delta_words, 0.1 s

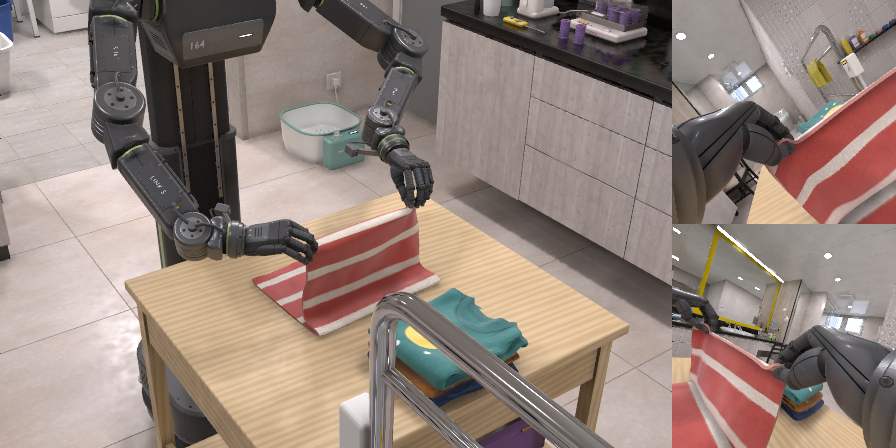R -54 796 1293, 74 62 27, 67 -66 -33, 0, tips 13 36 103, 18 47 106, 4 49 104, -10 43 103, -24 45 92. L 139 794 1452, 14 80 -58, -41 58 70, 0, tips 15 -37 103, 18 -48 105, 4 -48 105, -11 -42 102, -23 -45 92. Base. Camera 1776, 0 50 87, 100 1 0

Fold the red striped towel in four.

R left 11 down 16 away 13 tipnear 2 tipright 1t502516493i498488496m500497499r500500500l500501500 L left 10 down 17 away 13 tipnear 1 tipright 1t500485493i499510496m500504498r500500500 B500500500
